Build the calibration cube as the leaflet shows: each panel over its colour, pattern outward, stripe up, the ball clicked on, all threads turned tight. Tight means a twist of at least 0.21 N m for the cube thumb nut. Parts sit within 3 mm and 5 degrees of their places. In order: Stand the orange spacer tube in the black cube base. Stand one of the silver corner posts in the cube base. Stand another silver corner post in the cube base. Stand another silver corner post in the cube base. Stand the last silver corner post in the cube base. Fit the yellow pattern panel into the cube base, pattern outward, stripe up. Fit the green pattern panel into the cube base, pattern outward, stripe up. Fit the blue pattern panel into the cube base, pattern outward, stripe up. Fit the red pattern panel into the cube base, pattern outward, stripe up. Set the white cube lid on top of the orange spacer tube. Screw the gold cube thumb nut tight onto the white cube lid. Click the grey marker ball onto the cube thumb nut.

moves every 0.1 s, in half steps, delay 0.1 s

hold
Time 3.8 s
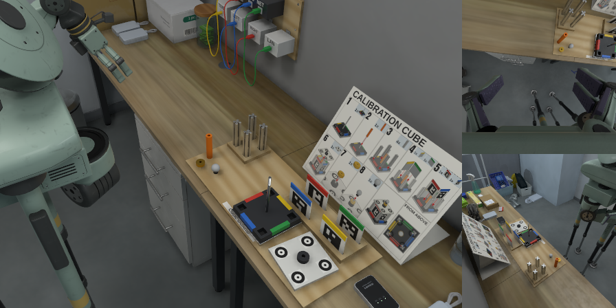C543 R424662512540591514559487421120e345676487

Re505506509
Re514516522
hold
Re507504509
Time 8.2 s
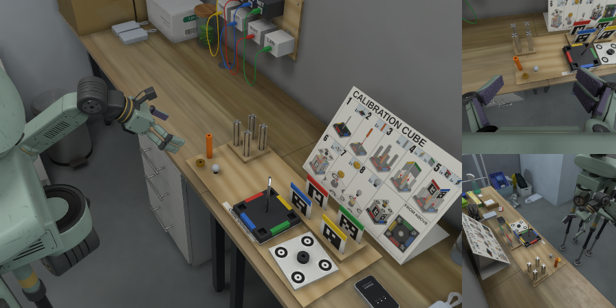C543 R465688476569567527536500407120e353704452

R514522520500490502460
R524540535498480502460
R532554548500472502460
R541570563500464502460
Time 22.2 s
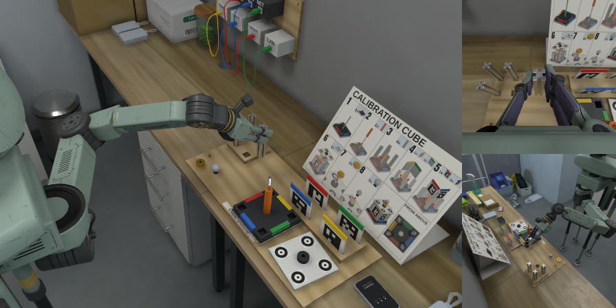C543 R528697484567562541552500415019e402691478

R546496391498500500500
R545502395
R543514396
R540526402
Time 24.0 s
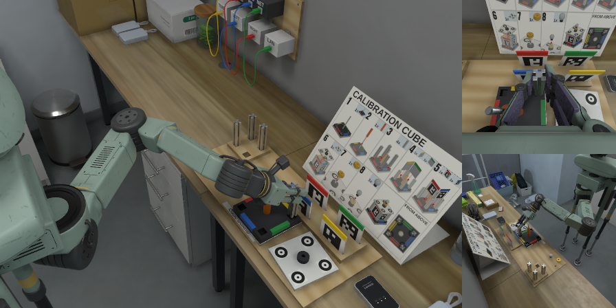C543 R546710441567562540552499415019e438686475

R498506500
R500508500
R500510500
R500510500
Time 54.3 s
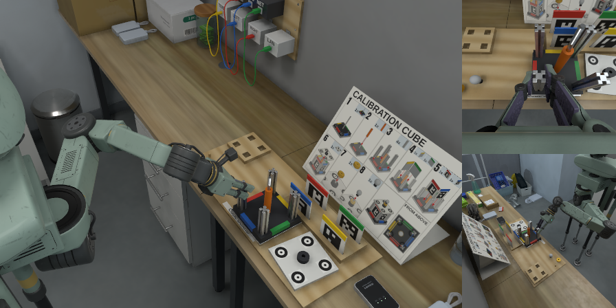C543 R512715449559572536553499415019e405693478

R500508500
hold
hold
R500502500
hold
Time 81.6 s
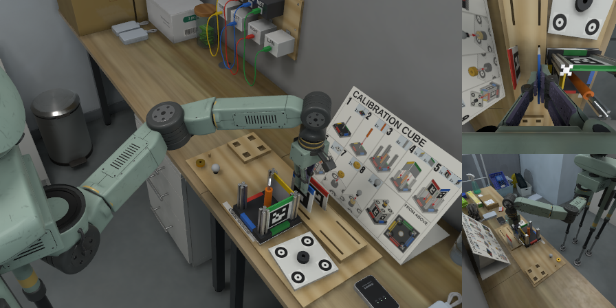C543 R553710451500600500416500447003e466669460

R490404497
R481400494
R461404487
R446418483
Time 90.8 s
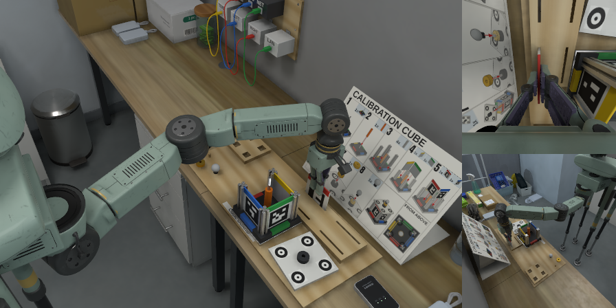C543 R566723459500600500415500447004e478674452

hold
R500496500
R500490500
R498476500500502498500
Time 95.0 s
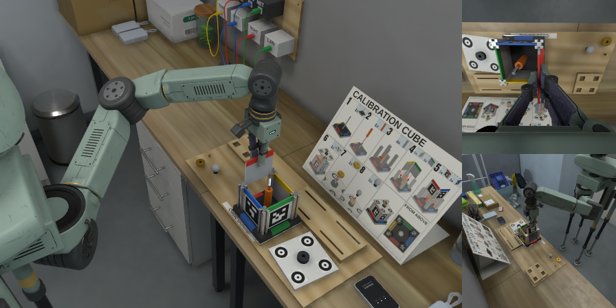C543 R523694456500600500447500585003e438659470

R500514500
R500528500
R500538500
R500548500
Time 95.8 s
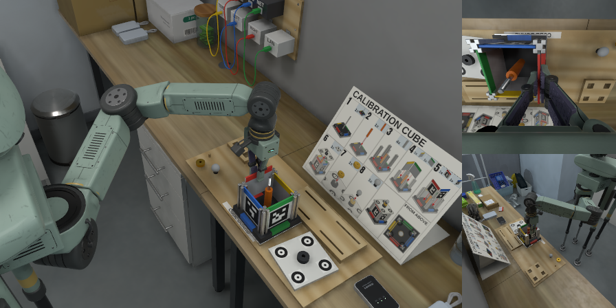C543 R523710456500600500447500585003e436666473

R500526500
R500516500
R500508500
hold
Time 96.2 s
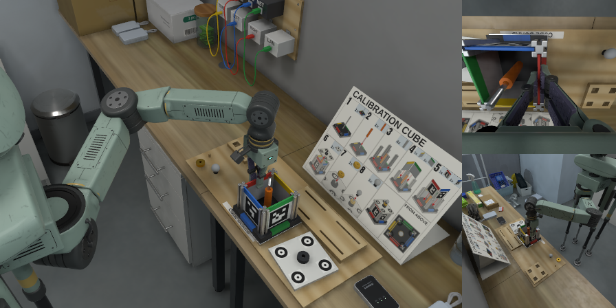C543 R523715456500600500447500585003e436669474

hold
R500502500502500500510
R500502500502500500508
hold
R500498500
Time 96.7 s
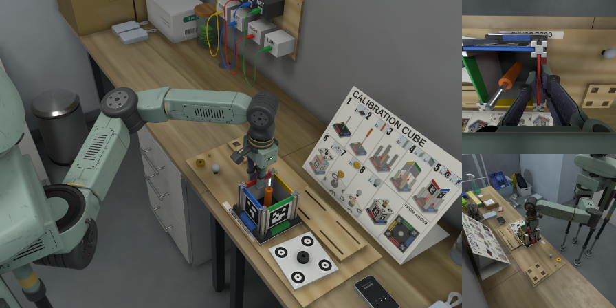C543 R523716456500600501447499585012e436669474

hold
hold
hold
R500492500
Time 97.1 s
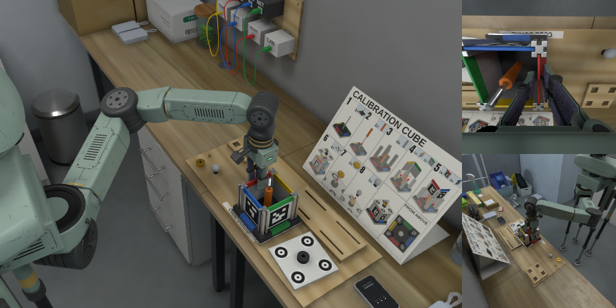C543 R523715456500600501447499585014e436669474

R500482500
R500466498
R500450500
R500430500
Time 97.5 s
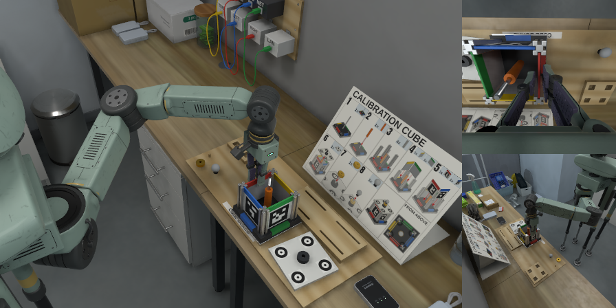C543 R523710456500600501447499585014e436667473

R500416500
R502412496500498500500
R507418489500492500536
R518434472500480500500
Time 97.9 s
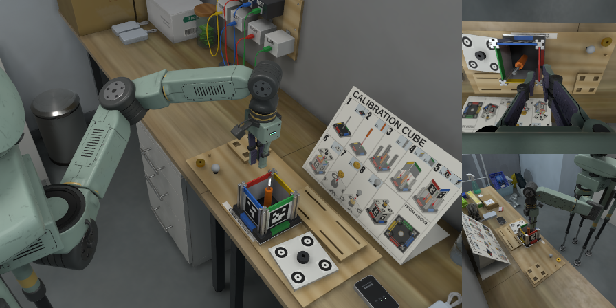C543 R523692456500600501446500584014e438659470

R528456455500468500500
R538492438500456500500
R546520423500444500500
R548542417500440500500e548490472
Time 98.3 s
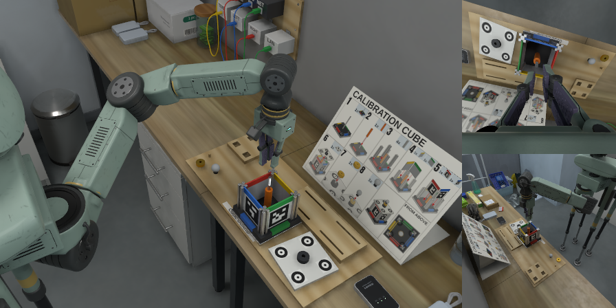C543 R530686445500600501425500566014e445652465

R551558416498440500500e550496472
R548568419498442498500e549506476
R546576421500444498500e553518478
R543584427500446500500e560548485
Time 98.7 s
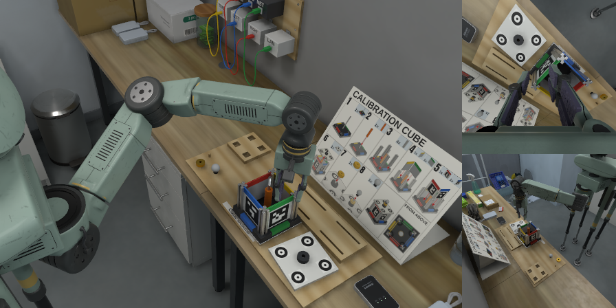C543 R541699427500600501404500527040e456651459

R541588432498452500500e556552487
R533584446498460498500e542538485
R525570457500468498500
R518548472500478498500
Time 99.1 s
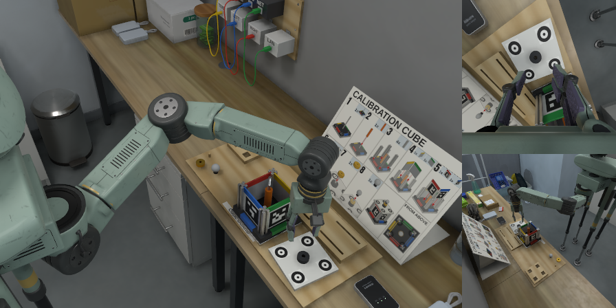C543 R549717413499600500400499493050e469660455

R510530483500486498500
R505514491
hold
hold
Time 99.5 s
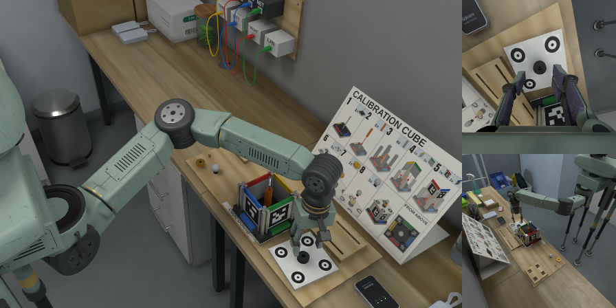C543 R552722410500600501401500485050e472663453

hold
hold
R498510500
R498520502
R500532502
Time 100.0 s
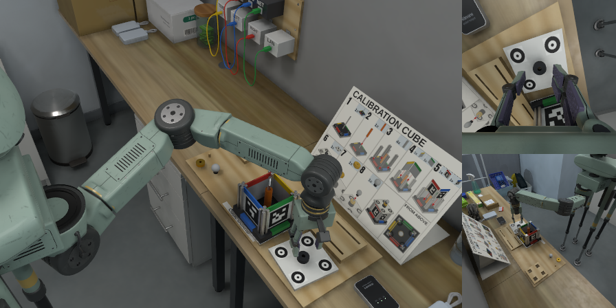C543 R551724410500600500401500485050e472663453

R500540502
R498544500
R498538500
R498524500498500500500
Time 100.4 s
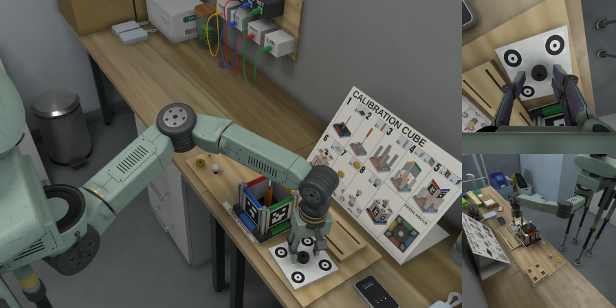C543 R551732410500600500401500485050e473667454

R498510502498500500470
R500506502500500500500
hold
hold
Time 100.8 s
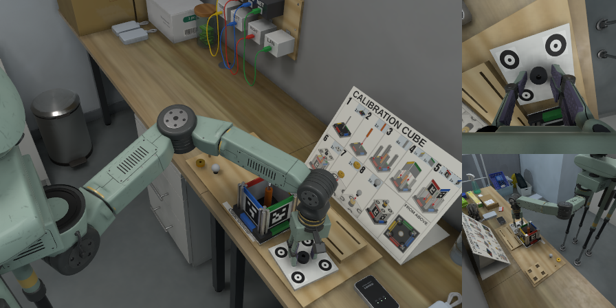C543 R551735410500600500401500485041e472669455

hold
hold
hold
hold
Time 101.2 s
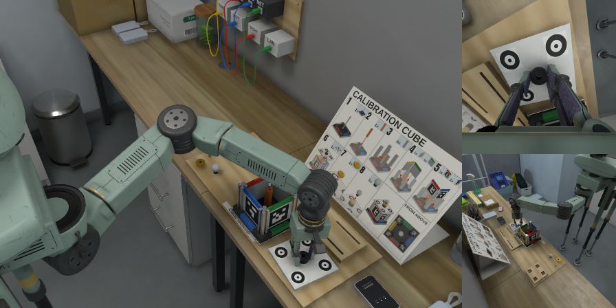C543 R551735410500600500401500485030e472669455

R500494500
R500488500
R500474500
R500458500
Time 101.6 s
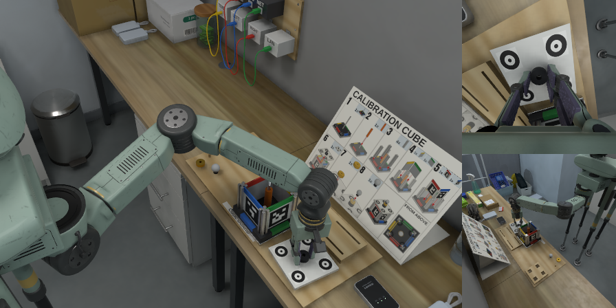C543 R551733410500600500401500485030e472668455

R500438500
R500422500
R498412504
R493406509
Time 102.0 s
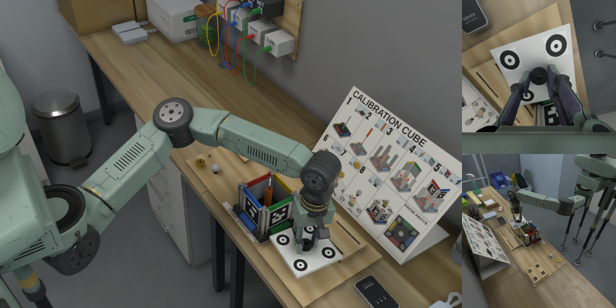C543 R551719410500600500401500485030e471662453

R485404522500498500500
R477402539500496500500
R467416558500494502500
R456428575500492502500
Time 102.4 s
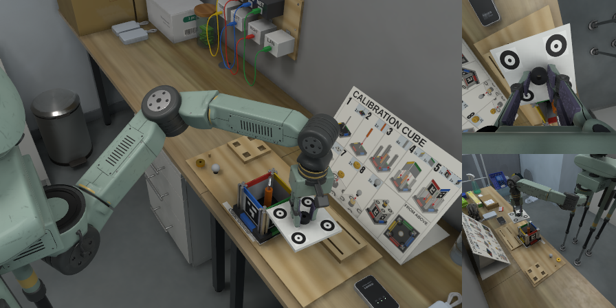C543 R547698417501600500401501483030e467653453

R449450588500492500500
R446472592500492500500
R449494584500492502500
R457508573502494502500
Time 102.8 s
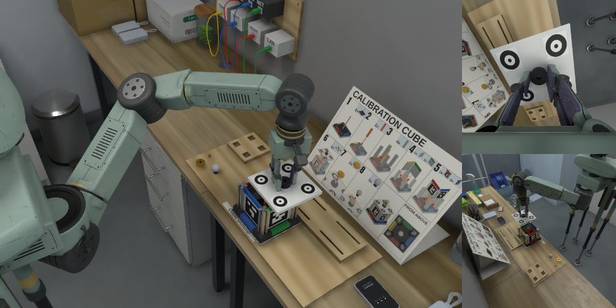C543 R535689436501600499403501477030e453649460

R470516551502496500500
R482516530
R492510515
hold
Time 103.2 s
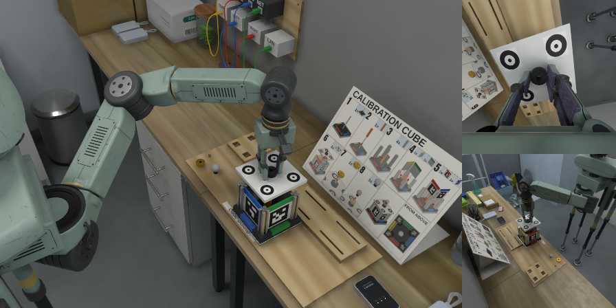C543 R529692445500600500403500474030e444651465

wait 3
R500500500
R500502500
R500506500
R500508500
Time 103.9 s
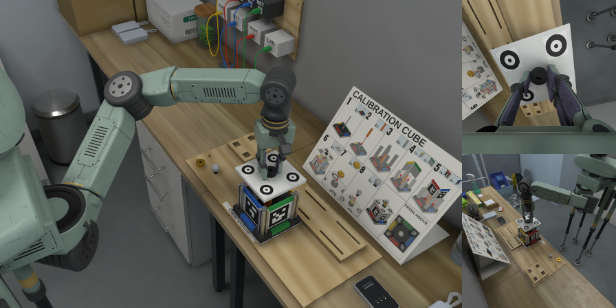C543 R529692446500600500403500474030e443651465

R500508500
R500510498
R500510498
R500510500
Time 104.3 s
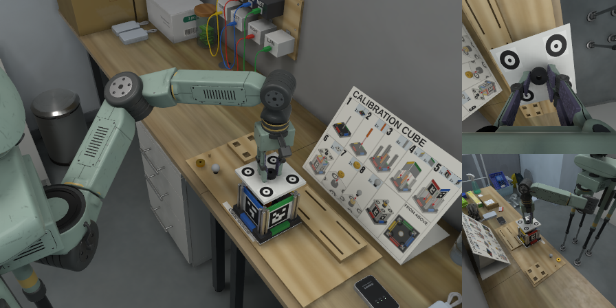C543 R529694446500600500403500474030e443652465

R500510500
R500510500
R500510500
R500510502
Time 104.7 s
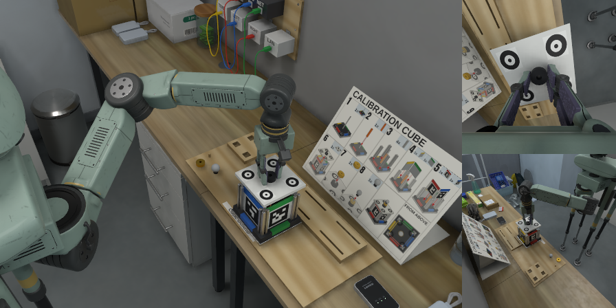C543 R529697445500600500403500474030e443653466

R500510502
R500510500
R500510498
R500510500
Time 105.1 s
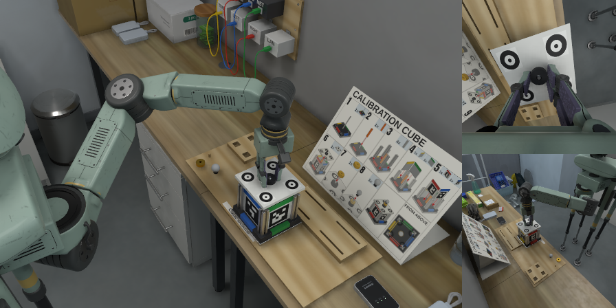C543 R529699446500600500403500474030e443654466

R500510500
R500510500
R500508500
R498508500
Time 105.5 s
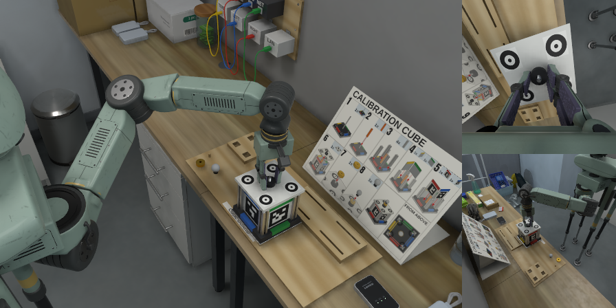C543 R530702446500600500403500474030e443655467

R498510500
R500510500
R500510500
R500510500
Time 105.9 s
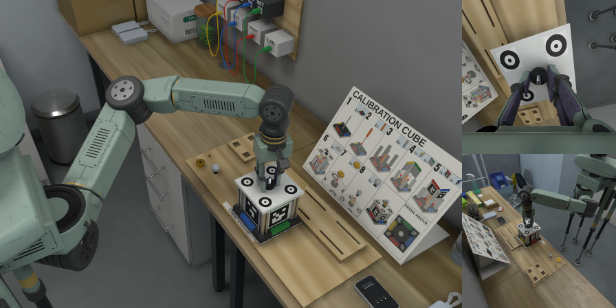C543 R529704446500600500403500474030e443656467

R500508500
R500506500
hold
hold
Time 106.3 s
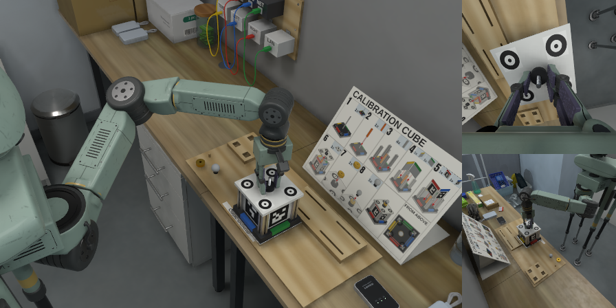C543 R529706446500600500403500474030e443657468

hold
R500502500500500500512
hold
hold
hold
